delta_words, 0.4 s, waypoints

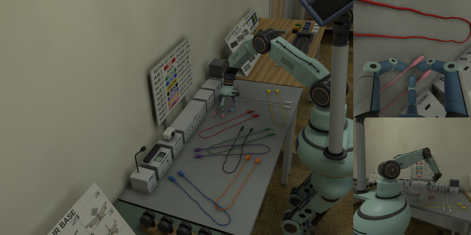R 174 1149 1767, -18 91 -37, -98 -20 -1, 25, tips 0 -21 133, 18 10 133, -18 10 133. Base. Camera 1977, -5 55 83, 100 9 0

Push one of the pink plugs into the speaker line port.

R left 9 down 20 near 11 ccw 2 close 1t500500500i500500500m500500500 B500500500
